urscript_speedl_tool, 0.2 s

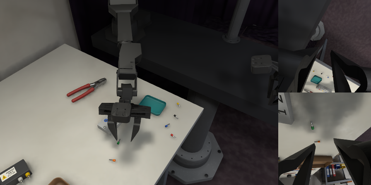R -50 574 368, -7 88 -47, 100 3 -8, 42. L 398 494 452, -8 99 12, -28 9 -96, 27. Camera 1433, 0 71 70, 100 1 0

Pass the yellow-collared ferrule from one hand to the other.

speedl(in_tool([-0.070, -0.116, 0.072, 0.10, -0.22, 0.42]), a=5) # right
rq_move(91) # right
speedl(in_tool([0.000, 0.000, 0.000, 0.00, 0.00, 0.00]), a=5) # left
rq_move(151) # left
